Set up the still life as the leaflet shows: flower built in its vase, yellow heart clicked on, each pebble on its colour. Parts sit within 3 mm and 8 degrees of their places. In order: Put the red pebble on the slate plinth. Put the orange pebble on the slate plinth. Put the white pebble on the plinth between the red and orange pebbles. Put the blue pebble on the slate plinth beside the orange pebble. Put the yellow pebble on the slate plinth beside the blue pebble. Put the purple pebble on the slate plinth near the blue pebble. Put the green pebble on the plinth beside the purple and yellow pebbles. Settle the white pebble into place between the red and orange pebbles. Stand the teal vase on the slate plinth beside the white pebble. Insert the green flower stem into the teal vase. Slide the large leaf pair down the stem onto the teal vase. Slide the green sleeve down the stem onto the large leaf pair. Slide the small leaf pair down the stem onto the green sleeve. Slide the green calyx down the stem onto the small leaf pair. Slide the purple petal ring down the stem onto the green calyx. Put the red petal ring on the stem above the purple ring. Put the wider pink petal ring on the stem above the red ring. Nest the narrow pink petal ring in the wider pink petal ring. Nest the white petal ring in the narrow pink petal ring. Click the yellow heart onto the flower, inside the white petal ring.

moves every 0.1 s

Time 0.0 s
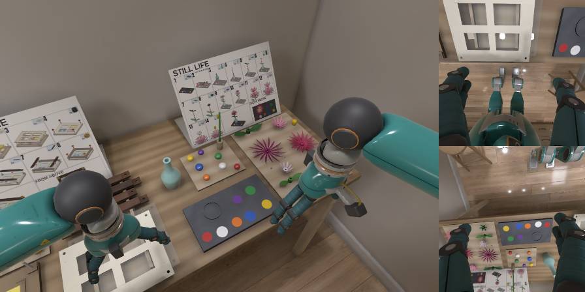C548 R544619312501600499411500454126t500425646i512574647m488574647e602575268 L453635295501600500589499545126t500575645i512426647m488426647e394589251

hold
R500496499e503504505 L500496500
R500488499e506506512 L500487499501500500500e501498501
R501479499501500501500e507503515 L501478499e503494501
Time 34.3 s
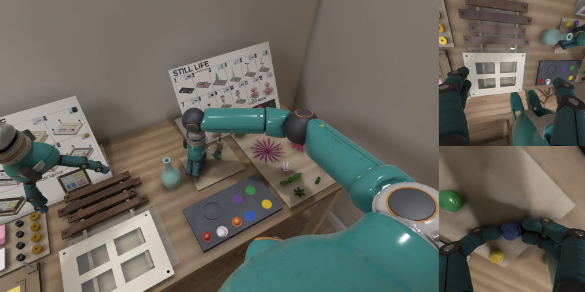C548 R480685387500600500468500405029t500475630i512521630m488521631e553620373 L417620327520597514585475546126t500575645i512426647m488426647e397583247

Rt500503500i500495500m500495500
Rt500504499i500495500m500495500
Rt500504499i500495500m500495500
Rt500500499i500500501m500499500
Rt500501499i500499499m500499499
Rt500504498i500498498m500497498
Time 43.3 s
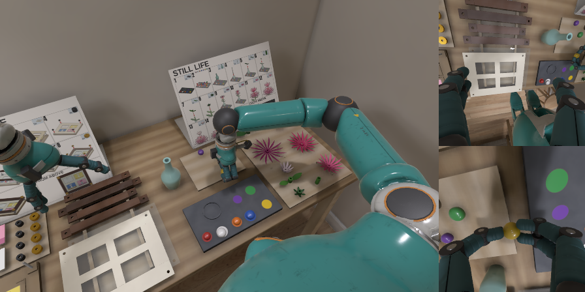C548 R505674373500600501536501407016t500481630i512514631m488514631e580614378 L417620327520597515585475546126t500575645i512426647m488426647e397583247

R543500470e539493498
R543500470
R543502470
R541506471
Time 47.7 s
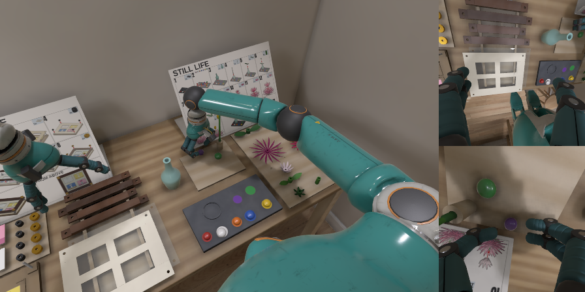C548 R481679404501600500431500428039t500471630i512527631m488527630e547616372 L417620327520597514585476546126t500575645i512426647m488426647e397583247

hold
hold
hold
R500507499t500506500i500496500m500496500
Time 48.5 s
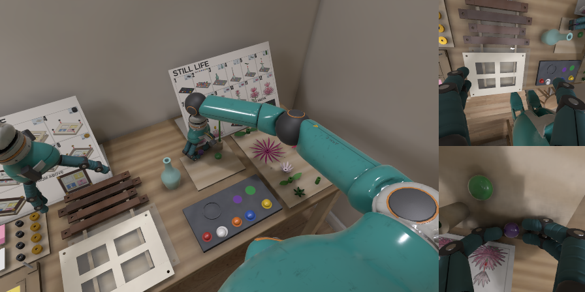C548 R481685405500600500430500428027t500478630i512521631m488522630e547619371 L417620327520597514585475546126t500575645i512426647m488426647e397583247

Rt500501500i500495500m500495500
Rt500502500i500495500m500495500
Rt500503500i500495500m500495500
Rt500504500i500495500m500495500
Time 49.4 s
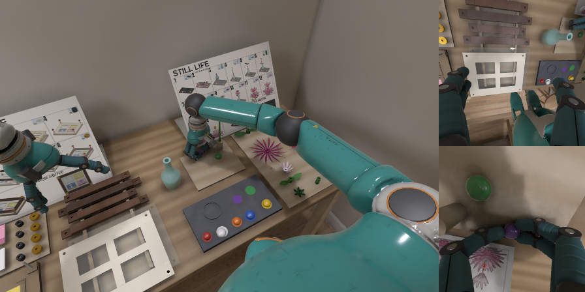C548 R481685404500600500430500428015t500482630i512513631m488514631e547619371 L417620327520597514585475546126t500575645i512426647m488426647e397583247

Rt500505497i500497498m500497498
Rt500506498i500495498m500495498
R500498500
R501490499e502492502
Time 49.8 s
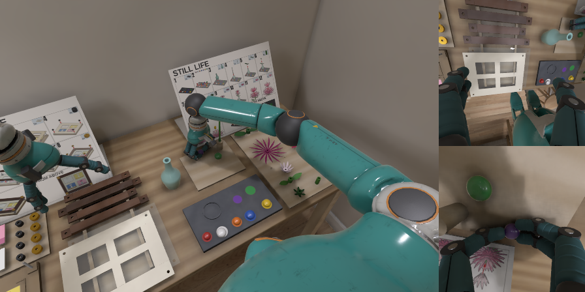C548 R481684404500600500430500428013t500483629i512513631m488513631e547619371 L417620327520597514585475546126t500575645i512426647m488426647e397583247

R501481495e506488505
R505478480e518490509
R511482463
R514486454
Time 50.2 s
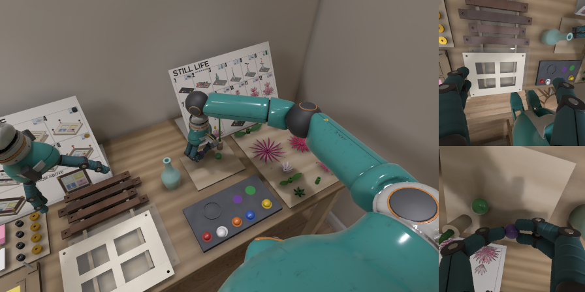C548 R483676394500600501430500428013t500483629i512512631m488513631e554615374 L417620327520597514585475546126t500575645i512426647m488426647e397583247

R517494449499500500500
R522498449
R527498452e528502505
R533499456e530500505
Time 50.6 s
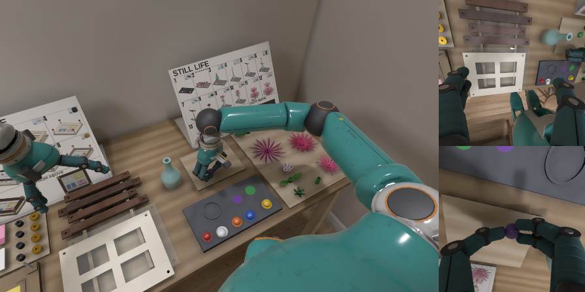C548 R493674372499600501430500428013t500483629i512513631m488513631e567617377 L417620327520597515585475546126t500575645i512426647m488426647e397583247

R538500460
R541504464
R540507469
R530515477
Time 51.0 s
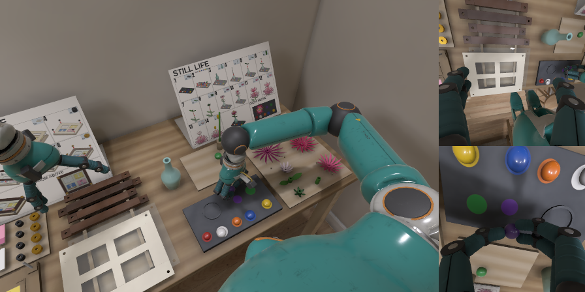C548 R510677358499600501430500428013t500483629i512513631m488513631e581618377 L417620327520597515585475546126t500575645i512426647m488426647e397583247

R518521486
R508519494
R502513499
R500507500
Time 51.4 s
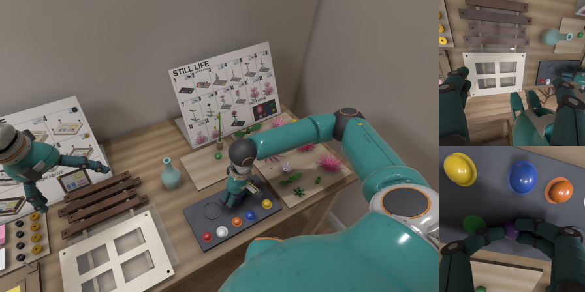C548 R513684355500600501430500428013t500483629i512512631m488513630e585622376 L417620327520597514585475546126t500575645i512426647m488426647e397583247

hold
R500501500499500500500
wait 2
Rt500503498i500497498m500496498
R500500500t500501500i500499500m500499500
Rt500499500i500501500m500501500
R500500500t500498500i500502500m500502500
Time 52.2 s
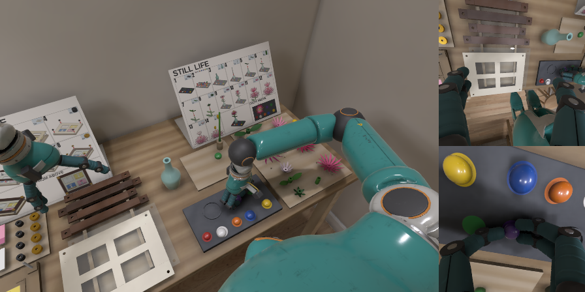C548 R513684355500600500430500428015t500481630i512513631m488514631e585622376 L417620327520597514585475546126t500575645i512426647m488426647e397583247

Rt500497500i500504500m500504500
Rt500496500i500505500m500505500
Rt500496500
Rt500498500i500504500m500504500
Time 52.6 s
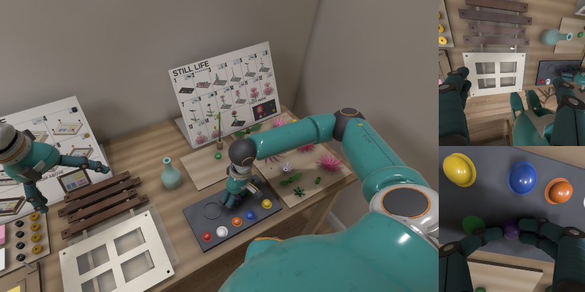C548 R513684355500600500430500428024t500477629i512518631m488518631e585622376 L417620327520597514585475546126t500575645i512426647m488426647e397583247

R500498500t500498500i500504500m500504500
R500490501500501500500t500491500i500512500m500511500
R498481505500502500500
R493479519500506500500m500508500
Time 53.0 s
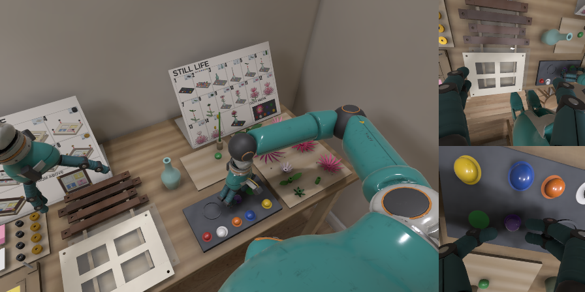C548 R513678357500600500429500430041t500470629i512528631m488528631e585620377 L417620327520597515585475546126t500575645i512426647m488426647e397583247

R487481534500510500500
R483488544500512500500
R481495549500513500500
R481500551501513500500
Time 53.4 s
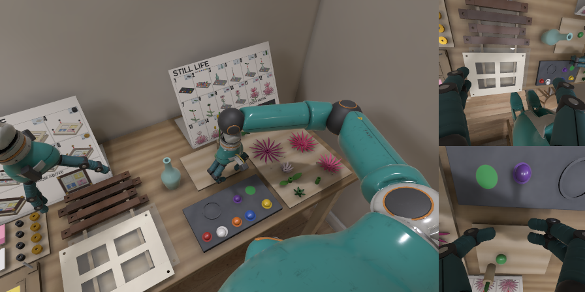C548 R505674376500600499417499444045t500468629i512530631m488530631e581617378 L417620327520597514585476546126t500575645i512426647m488426647e397583247

R481503551501513500500
R482505549501513500500
R484507545501512500500e476498498
R488510533501509500500e481499498
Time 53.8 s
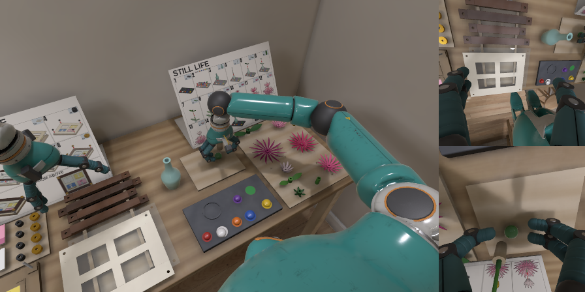C548 R498676396500600499408500460045t500468629i512530631m488530631e571616377 L417620327520597515585476546126t500575645i512426647m488426647e397583247

R492510521501506500500
R497508509
R498502503
hold
hold
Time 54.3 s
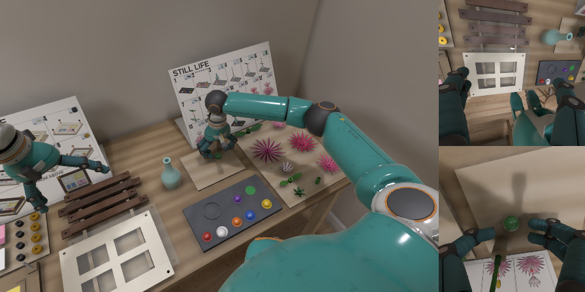C548 R497679400500600500407500464045t500468629i512530631m488530631e567617377 L417620327520597514585476546126t500575645i512426647m488426647e397583247

R500506500t500502500i500496500m500496500
R500512501t500503500i500495500m500495500
R500515500t500506500i500495500m500495500
R500513500t500506500i500495500m500495500
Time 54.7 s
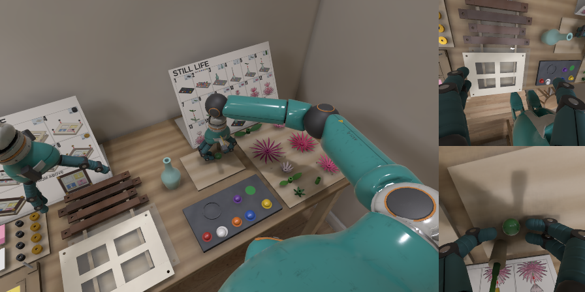C548 R497683400500600500407500464038t500471629i512526631m488526631e567619376 L417620327520597514585475546126t500575645i512426647m488426647e397583247

R500508500i500495500m500495500
Ri500495500m500495500
Rt500502500i500495500m500495500
Rt500503500i500495500m500495500
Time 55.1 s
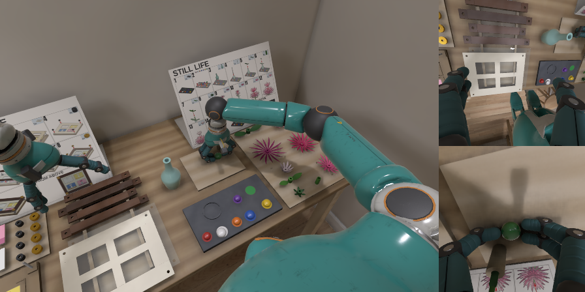C548 R497685400500600500407500464028t500476629i512520631m488520631e567620376 L417620327520597514585475546126t500575645i512426647m488426647e397583247

Rt500503500i500495500m500495500
Rt500504500i500495500m500495500
Rt500504500i500495500m500495500
Rt500499500i500499500m500498500
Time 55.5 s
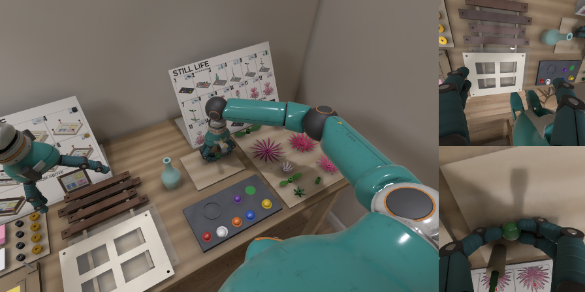C548 R497685400500600500407500464020t500479630i512516631m488515631e567620376 L417620327520597514585475546126t500575645i512426647m488426647e397583247

Rt500501499i500499499m500499499
Rt500503498i500497498m500498498
Rt500506497i500496497m500497497
Rm500497498
Rt500506498i500495499m500495499
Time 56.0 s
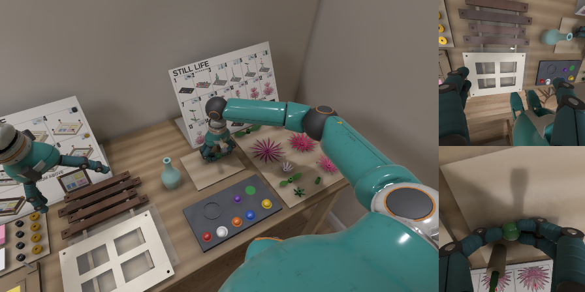C548 R497685400500600500407500464019t500479629i512515630m488515630e567620376 L417620327520597514585475546126t500575645i512426647m488426647e397583247

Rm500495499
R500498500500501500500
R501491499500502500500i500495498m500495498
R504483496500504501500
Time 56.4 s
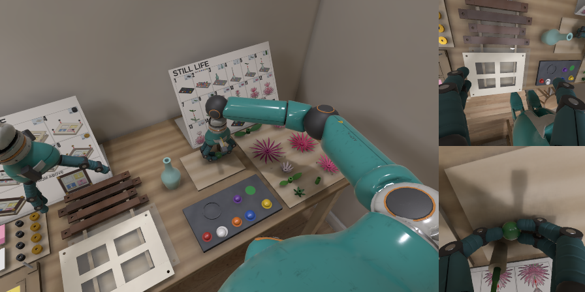C548 R497682400500600500406500466018t500480629i512515631m488515631e567619376 L417620327520597514585475546126t500575645i512426647m488426647e397583247

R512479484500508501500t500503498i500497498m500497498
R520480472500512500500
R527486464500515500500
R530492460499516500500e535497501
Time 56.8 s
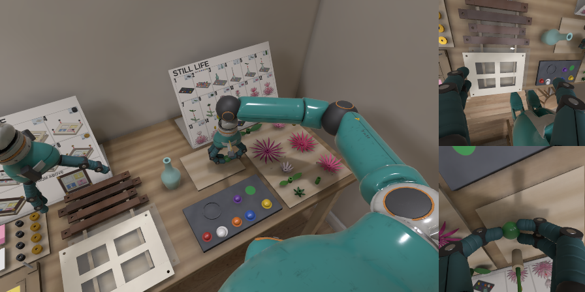C548 R506675387499600501401500484018t500479629i512514631m488515631e579617378 L417620327520597514585475546126t500575645i512426647m488426647e397583247

R531497458499516500500e533498499
R531501458499516500500t500505498i500496498m500496498e531500497
R530505459499516500500
R528510462498515500500
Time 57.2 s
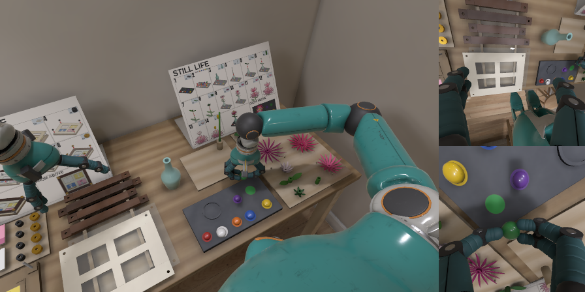C548 R519676369499600501400499507018t500479629i512514631m488514631e593617376 L417620327520597515585475546126t500575645i512426647m488426647e397582247

R520515473498512500500
R511518486499509499500
R504517494500505499500
R501512498
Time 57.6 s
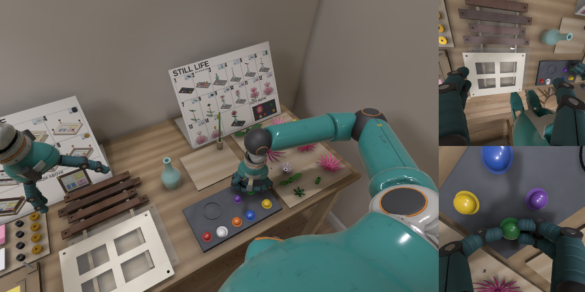C548 R524683363500600501402500518018t500480629i512514631m488514631e597621375 L417620327520597514585475546126t500575645i512426647m488426647e397582247

R500506500
hold
hold
R500502500
Rt500504499
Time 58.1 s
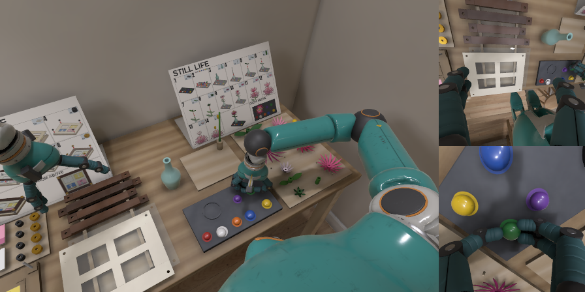C548 R524683363500600501402500518018t500480629i512515631m488515631e597622374 L417620327520597514585475546126t500575645i512426647m488426647e397582247

R500501500t500501500i500499500m500499500
R501499501t500499500i500501500m500501500
Rt500498500i500502500m500502500
Rt500496500i500504500m500504500
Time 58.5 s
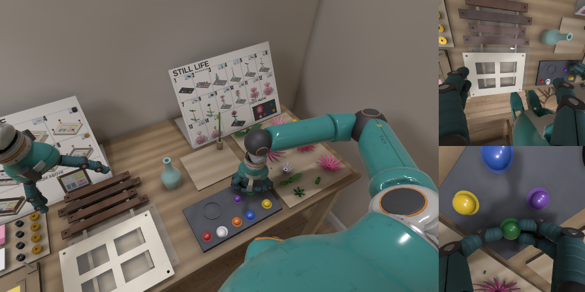C548 R524683364500600500402500518021t500478629i512516631m488516631e598621374 L417620327520597514585475546126t500575645i512426647m488426647e397583247

Rt500495500i500505500m500505500
Rt500497500i500506500m500506500
Rt500500501
hold
R500499500t500499501i500503500m500503500
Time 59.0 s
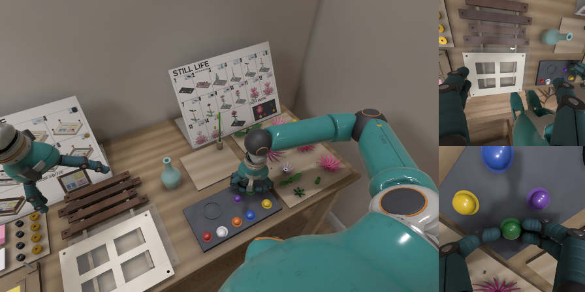C548 R524683364500600500402500518030t500476629i512522631m488522631e598621374 L417620327520597514585475546126t500575645i512426647m488426647e397582247

R499491499500501500500t500493501i500508500m500508500
R498483497500504500500t500493500
R492479488499510500500
R486481479499515500500
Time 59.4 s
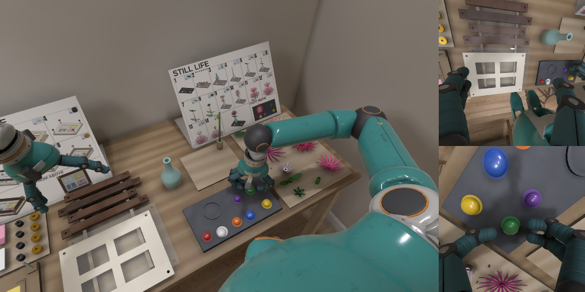C548 R523677362500600500403500526043t500469630i512529631m488529631e596619375 L417620327520597514585476546126t500575645i512426647m488426647e397582247

R482487471500517500500
R480493468500518500500
R479497467499518500500
R479499468499518500500e464508499
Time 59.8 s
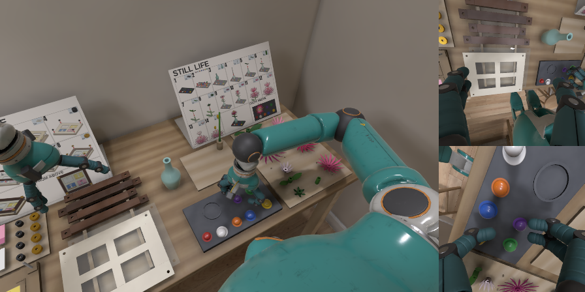C548 R514673349500600500413500550045t500468630i512530631m488530631e583623376 L417620327520597514585476546126t500575645i512426647m488426647e397582247

R479501467500518500500
R479502467500518500500
R479504467499517500500e464508493
R480506470499517500500e466499494
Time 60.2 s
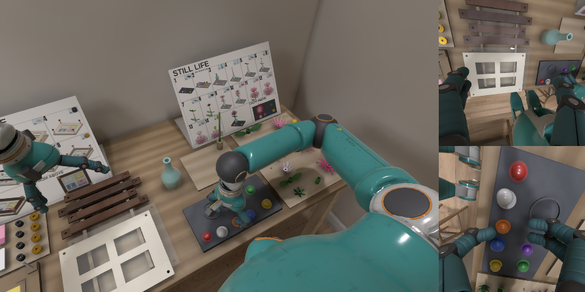C548 R505674335500600500429500570045t500468630i512530631m488530631e567626374 L417620327520597514585476546126t500575645i512426647m488426647e397583247

R485508477500514500500e474499495
R490509484500511500500e484505494
R495507492e493506496
hold
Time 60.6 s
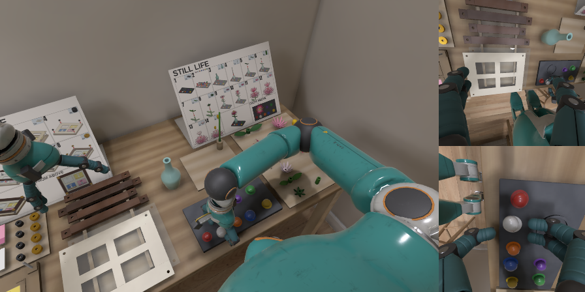C548 R500677327500600500441500581045t500468630i512530631m488530631e559627372 L417620327520597515585476546126t500575645i512426647m488426647e397582247

R501501500
hold
R500501500t500506500i500495500m500495500
R500506500t500507500
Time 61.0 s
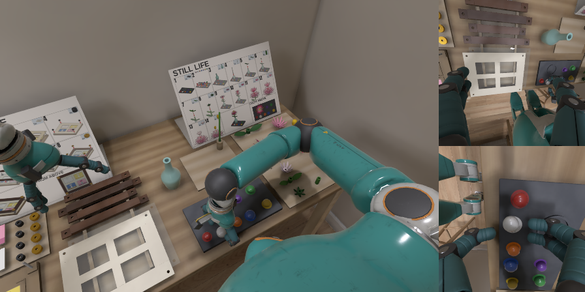C548 R500678327500600500441500581043t500469630i512529631m488529631e559627372 L417620327520597514585475546126t500575645i512426647m488426647e397583247

R501512500i500495500m500495500
R501514500t500504500i500495500m500495500
R501512500i500495500m500495500
R500507500i500495500m500495500
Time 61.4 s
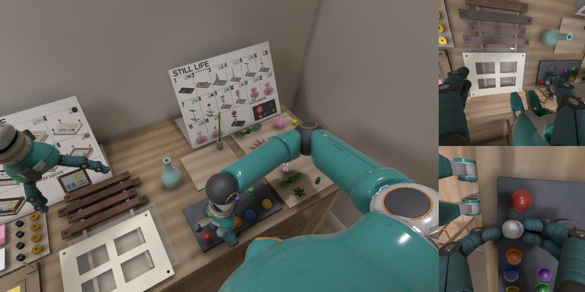C548 R500683327500600500441500581030t500476630i512523631m488523631e560630372 L417620327520597514585475546126t500575645i512426647m488426647e397583247

Rt500502500i500495500m500495500
Rt500503500i500495500m500495500
Rt500504500i500495500m500495500
Rt500504500i500495500m500495500
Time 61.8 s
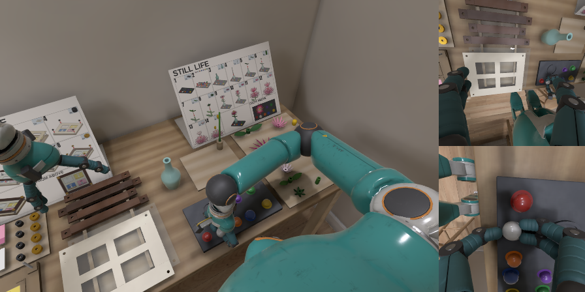C548 R500683327500600500441500581022t500479630i512517631m488517631e560631371 L417620327520597514585475546126t500575645i512426647m488426647e397583247

Rt500499500i500499500m500495500
Rt500500499i500499499m500499499
Rt500503498i500497498m500498498
Rt500505497m500498498
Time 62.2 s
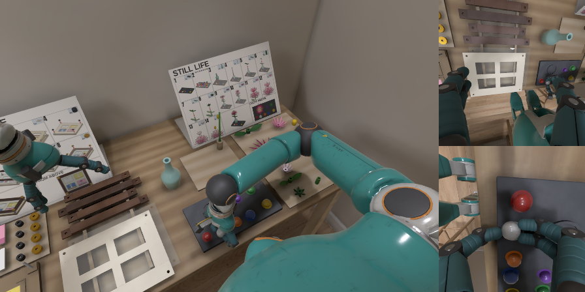C548 R500683327500600500441500581020t500478630i512516631m488515631e560631371 L417620327520597514585475546126t500575645i512426647m488426647e397583247

Rt500504498m500498499
Rt500504498i500496499m500497499
Rt500504499
hold
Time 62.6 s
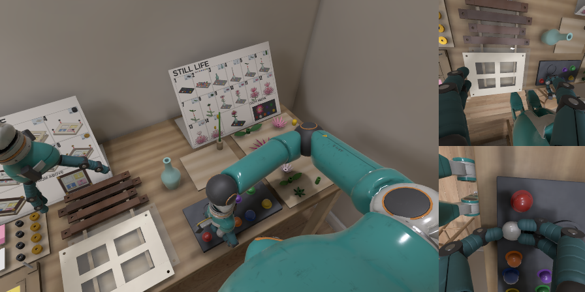C548 R500683327500600500441500581019t500480629i512516631m488515630e560631371 L417620327520597514585475546126t500575645i512426647m488426647e397583247

R501499500i500497499
R501498501
R501498503
R501500503
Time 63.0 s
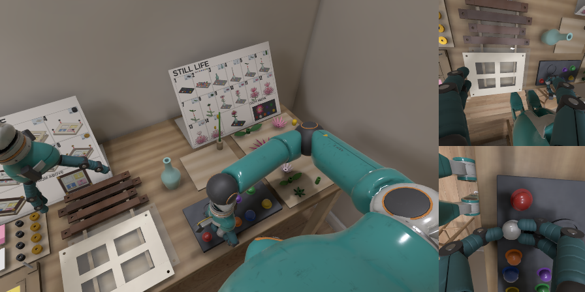C548 R501683328500600500441500581019t500480630i512516631m488515631e561630372 L417620327520597514585475546126t500575645i512426647m488426647e397583247

R501502502
R501503502
hold
hold
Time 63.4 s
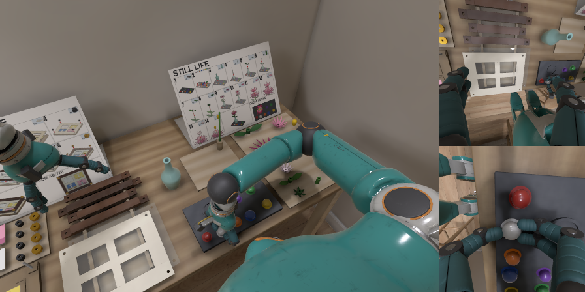C548 R501683328500600500441500581019t500480630i512516631m488515631e561630372 L417620327520597515585475546126t500575645i512426647m488426647e397583247

R500501500500501500500t500503499m500498499
Rt500501500i500499500m500499500
Rt500499500i500501500m500501500
Rt500498500i500502500m500502500
Rt500496500i500504500m500504500
Rt500495500i500505500m500505500
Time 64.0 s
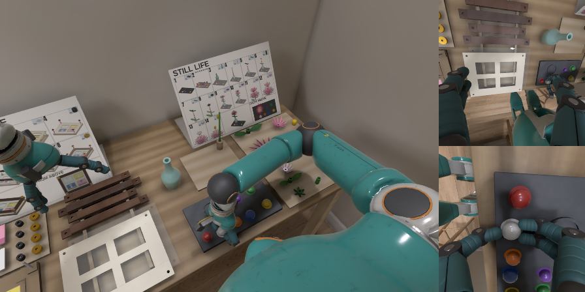C548 R501684328500600500442500581023t500477630i512517631m488517631e561631372 L417620327520597514585475546126t500575645i512426647m488426647e397583247

R500500500
Rt500497500
hold
Rt500501500
Ri500502500m500502500
Rt500502500
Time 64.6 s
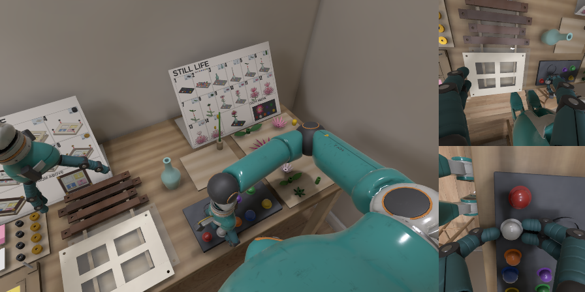C548 R501684328500600500442500581030t500475629i512522631m488522631e561631372 L417620327520597514585475546126t500575645i512426647m488426647e397583247

Rt500502500i500501500
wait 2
R500490501t500495500i500506500m500506500
R498480502
R491470509i500505500
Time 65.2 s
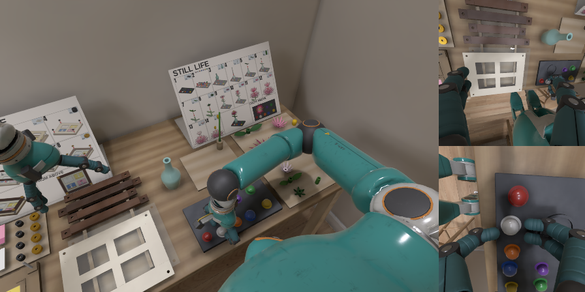C548 R501679329500600500442500581036t500473629i512526631m488526631e561628372 L417620327520597514585476546126t500575645i512426647m488426647e397583247

R483465517
R476463524
R472466528
R470469531e485473501
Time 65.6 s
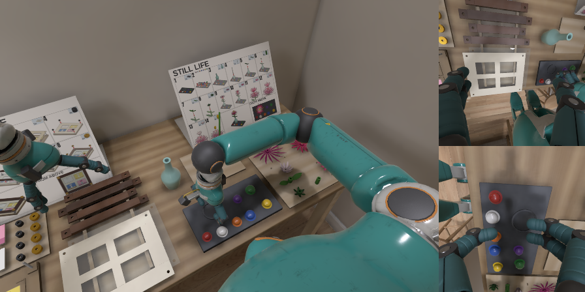C548 R491664338500600499442500581040t500471629i512528631m488528631e556618374 L417620327520597514585476546126t500575645i512426647m488426647e397583247

R469471532501500500500e485464501
R468474533e484467498
R466476535e481476494
R465483536e478485492
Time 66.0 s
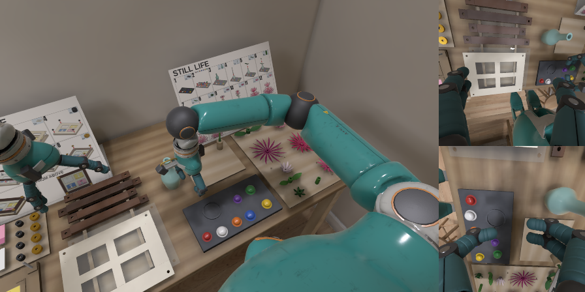C548 R477653353500600500442500581040t500471629i512528631m488528631e548605373 L417620327520597515585476546126t500575645i512426647m488426647e397582247

R464488537e475488489
R465495536
R468499534
R476507525
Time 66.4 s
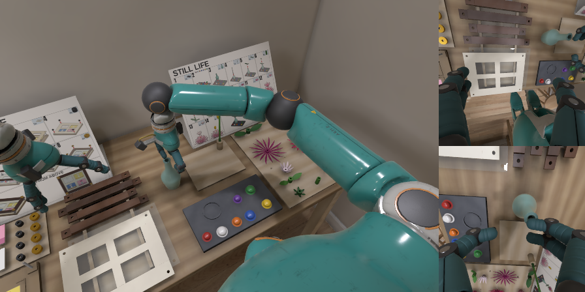C548 R463650368500600499442501581040t500471629i512528631m488528631e536601367 L417620327520597514585476546126t500575645i512426647m488426647e397583247

R485509516
R493507508
R498503503
hold
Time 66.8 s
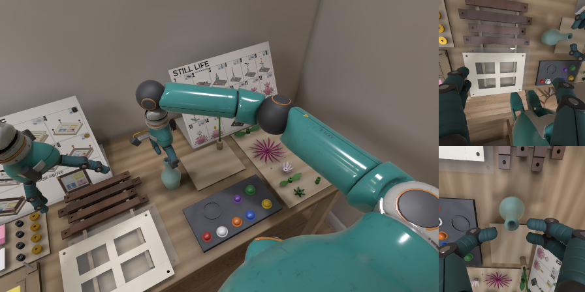C548 R459652373500600499442500581040t500471629i512528631m488528631e532602365 L417620327520597514585476546126t500575645i512426647m488426647e397583247

R500501500501500500500
R500502500t500506500i500495500m500496500
R499508499m500495500
R499516498i500495500m500495500
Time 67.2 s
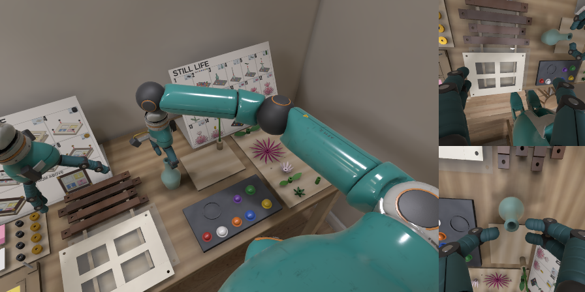C548 R459653372500600500442500581034t500475629i512525631m488526631e532603365 L417620327520597514585475546126t500575645i512426647m488426647e397583247

R499520499i500495500m500495500
R499518500t500501500i500495500m500495500
R500510500t500502500i500495500m500495500
R500504500t500502500i500495500m500495500
